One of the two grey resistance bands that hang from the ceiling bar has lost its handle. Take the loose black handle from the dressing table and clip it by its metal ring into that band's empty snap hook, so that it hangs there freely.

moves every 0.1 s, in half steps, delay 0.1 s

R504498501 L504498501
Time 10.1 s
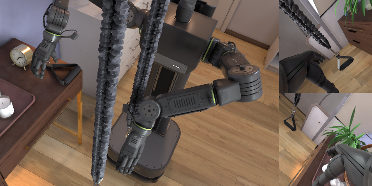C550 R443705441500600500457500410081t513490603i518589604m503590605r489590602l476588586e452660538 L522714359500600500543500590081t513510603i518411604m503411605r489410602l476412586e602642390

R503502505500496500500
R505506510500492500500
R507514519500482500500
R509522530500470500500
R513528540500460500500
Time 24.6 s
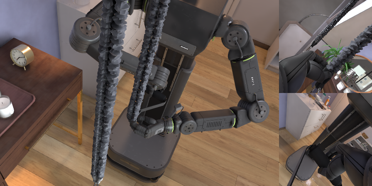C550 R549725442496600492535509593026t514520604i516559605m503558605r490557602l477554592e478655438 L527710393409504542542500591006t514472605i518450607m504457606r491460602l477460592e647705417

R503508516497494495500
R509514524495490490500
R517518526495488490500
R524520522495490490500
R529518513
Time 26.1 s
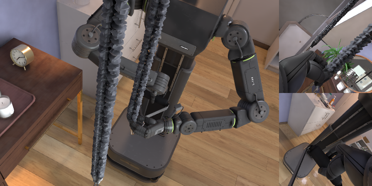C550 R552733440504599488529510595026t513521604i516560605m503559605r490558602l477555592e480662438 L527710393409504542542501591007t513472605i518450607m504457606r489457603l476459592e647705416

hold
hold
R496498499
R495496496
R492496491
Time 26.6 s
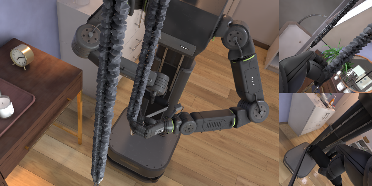C550 R552733439504599488529510595026t513521604i516560605m503559605r490558602l477555592e479662438 L527709393409504542542502591007t513472605i518450607m504457606r489457603l476458592e647705416

R490496486
R485496481e496488501
R483496476t502539480i501472490m501488496l500498500
R482498471
R483500474
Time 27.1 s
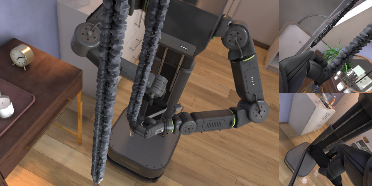C550 R550732436504599489528510595026t512522604i512560605m503560605r489558602l476554592e479660438 L527709393409504542542502591007t513472605i518450607m504456606r489456603l475457592e647705417

R485504474i504472489m501487495r501494499l501500500
R484506476
R486510477
R488512479
R492512485
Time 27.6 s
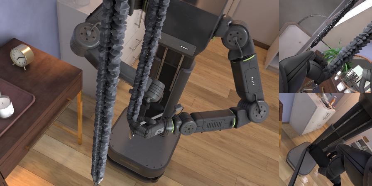C550 R547734431504599489529510595026t514522604i524560606m504560605r490559603l477555592e478661439 L527709393409504542542503591007t513473605i518450607m504456607r489454604l476453594e647704416

R493510487r500492498l500498499
hold
hold
Rl501498500 Ll502509497
hold
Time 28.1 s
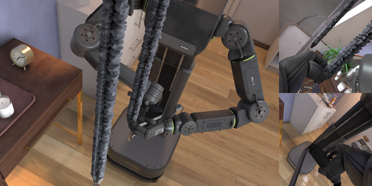C550 R547735430504599488529510595025t514522603i524560606m504560605r490559603l477555591e478662439 L527710392409504542542504591008t513473605i518451607m504455607r489453604l476452594e647705416

hold
R499498497i493471488l502497499
R498496499503498499500
R499494502507498498500
R501492504510498495500t502537481i501471489r501491497l502499500
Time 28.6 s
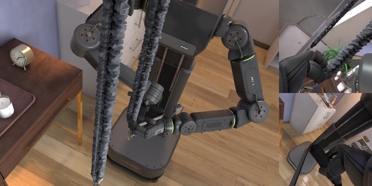C550 R547735430504599489529510595025t512523603i515561605m503560605r489559603l477554591e478662439 L527709393409504542542504591008t513473605i518451607m504455607r488453604l476452594e647705416

R503490505513500493500e503502499
R502490507514500494500e503496497
R503492505513500493500e506494495
R503494505510500495500e506488494
hold
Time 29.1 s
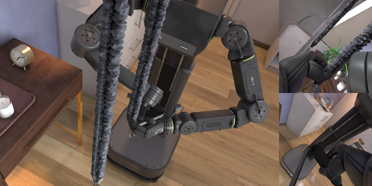C550 R547734431509600497528500596025t512522603i514561605m503560605r489559602l477554591e479662439 L527710393409504542542502591007t513472605i518450607m504456606r489455604l475455593e647705417

hold
hold
hold
R496508501497500501500r501492498l501499500 Lt506456472i498529485m500514491l501504499
R493518502491498503500 Lt504466483i499518492m500504496r501499499l500498500
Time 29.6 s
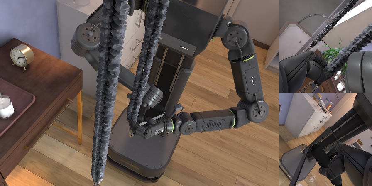C550 R547734432509600498528499596025t512522603i514560605m503560605r489559602l477555592e479661438 L527710393409504542542502591007t513473605i518450607m504456606r489455604l475455593e647705417

R488538505479496506500 Lt500496498i500495499m499489500r498484500l501488501
R483554507470494509500 Lt499520500i499478499m499473500r500474499l500473499
R479566506462494513500l501498500e496518507 Lt498526500i498476499m499476500r500476499l501477499
R480572504457494516500e494538513 Lt499526500i498480499m500483499r502486499l500483498
R482574498457496518500e495556517 Lt500511499i499493499m500492499r501494499l501492498
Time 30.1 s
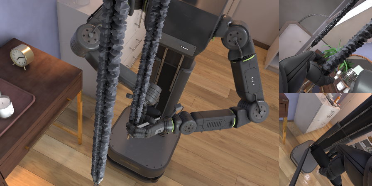C550 R544745431502598478524521595025t512522603i514560605m503559605r489558603l477554592e479663439 L527710393409504542542501591053t513493605i518427606m503430606r489429603l476429593e647705417

R482574490454498519500l500501500e498566520 Lt500502499l501496499
R484572484454500519500e506558514 Li500501500
R483570480454500521500e512562516 Lt500499500
R484568476454500521500e514562517
R484564472454500521500e518560516
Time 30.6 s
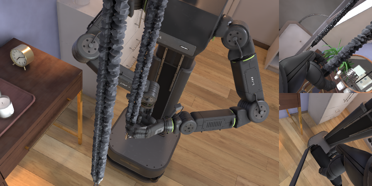C550 R540759427489585449518552583025t512522603i514560605m503559605r489558603l476555592e480676442 L527710393409504542542500591057t513495604i517426605m503426605r489426602l477425592e647705417

R481560467454500521500l500499500 L506496502
R479558462454500521500 L516492501
R478554457454500521500 L537486497
R478550455454500521500e527550515 L556478495
R477546453454500521500e524558524 L576470493
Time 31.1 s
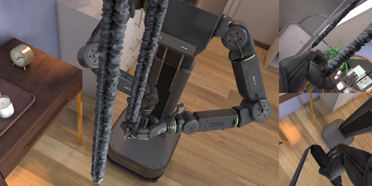C550 R536770419478565427509576565025t512522603i514560605m503559605r489558603l476554592e484684444 L530708393409504542542500591056t513495604i517426605m503426605r489426602l477425592e650703417

R476542448454500521500e521564534 L585466491e576426493
R473538447454500521500e518568541 L587464492e576414491
R471534445454500521500e518570548 L583466491e569412493
R469528444454498521500e519568552 L568472492e554426496
R468524444455498522500e524564552 L550480495e538444499
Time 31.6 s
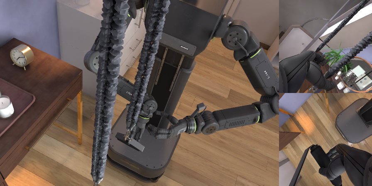C550 R531777407471535411497593538025t512522603i514560605m503559605r489558603l476554592e489696450 L547702390409504542542500591056t513495604i517426605m503426605r489426602l477425592e664690416

R468520444455500522500e530556545 L528488498e521466498
R468516448460500519500t501530488i503477492m501490497r500494498l500501500e532548537 Le509484499
R475512461468500515500t500511497i501492498m500497499r500498500l500501500e529536528 L503496503
R483506474478500510500t500499500i499501500m500501500r500501500e521524521
R492502487487500507500i497502500m500502500r500501500l500501500e513514512
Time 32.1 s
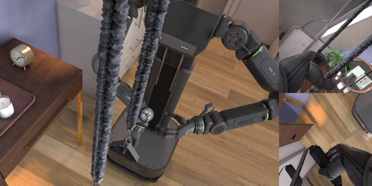C550 R525780396468506405485598512027t511520604i516560605m503560605r489558603l476555592e494707458 L552700390409504542542500591056t513495604i517426605m503426605r489426602l477425592e669683416

Rt500500499i499502500m500502500r500502500l500502500
Rt500499500i499502500m500502500r500503500l500503500
R497500501t500494500i500505500m500505500r501507500l500507500
Rt501488501i501511500m500512500r501511499l500514500
Rt501485501i501515500m500515500r501513499l500518499
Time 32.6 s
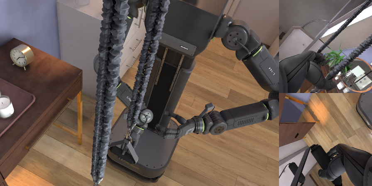C550 R525780394468502405483598508037t512516604i514565605m503565605r489564603l476561592e496709460 L552700390409504542542500591056t513495604i517426605m503426605r489426602l477425592e669683416

Ri503509500m500510500
Rm501503500l501507499
Rt500498500i502499500
hold
R497500503
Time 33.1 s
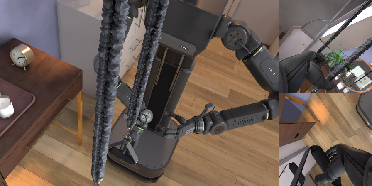C550 R524780394468502405483598508061t512503605i517576606m504576605r490575602l477577591e496709460 L552700390409504542542500591056t513495604i517426605m503426605r489426602l477425592e669683416

hold
R497500503
hold
hold
R500498506
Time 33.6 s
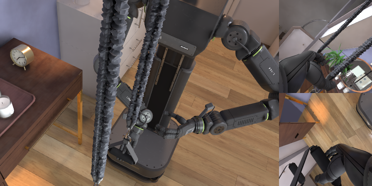C550 R524780394468502405483598508061t512503605i517576606m504576605r490576602l477577591e496709460 L552700390409504542542500591056t513495604i517426605m503426605r489426602l477425592e669683416

R502498513e495508515
R503498530e490516531
R504498547e484522545
R492498571e469522559
R480498588e457522575
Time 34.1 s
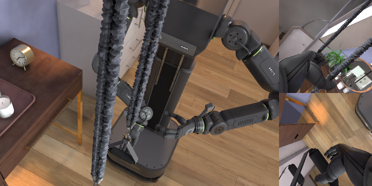C550 R525780399468503405483598508060t512503605i517576606m504576605r490576602l477577591e494711464 L552700390409504542542500591056t513495604i517426605m503426605r489426602l477425592e669682416

R466498600e448520591
R460498601e447518601
R463496585e456514593
R469498564e469510576
R482498538e484506550
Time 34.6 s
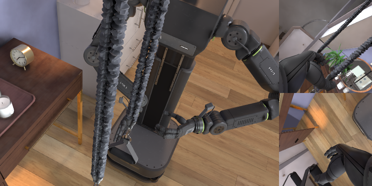C550 R518780418468503405483598509060t512503605i517576606m504576605r490576602l477577591e484715484 L552700390409504542542500591056t513495604i517426605m503426605r489426602l477425592e669682416

R490498520
hold
hold
hold
hold
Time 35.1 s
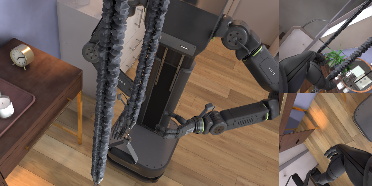C550 R517779421468502405483598508060t512503605i517576606m504576605r490576602l477577591e483715487 L552700390409504542542500591056t513495604i517426605m503426605r489426602l477425592e669682416

hold
hold
hold
hold
hold
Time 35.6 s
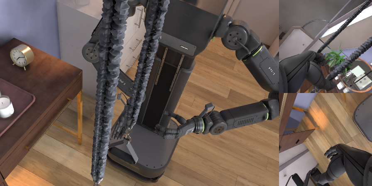C550 R517779421468502405483598508060t512503605i517576606m504576605r490576602l477577591e483715487 L552700390409504542542500591056t513495604i517426605m503426605r489426602l477425592e669682416

hold
hold
hold
hold
hold
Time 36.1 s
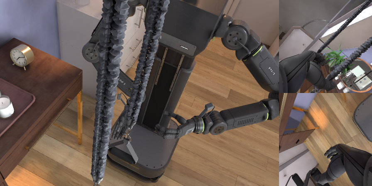C550 R517779421468502405483598508060t512503605i517576606m504576605r490576602l477577591e483715487 L552700390409504542542500591056t513495604i517426605m503426605r489426602l477425592e669682416

hold
hold
hold
hold
hold
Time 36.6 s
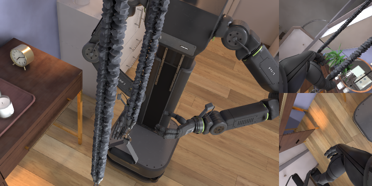C550 R517779421468502405483598508060t512503605i517576606m504576605r490576602l477577591e483715487 L552700390409504542542500591056t513495604i517426605m503426605r489426602l477425592e669682416

done
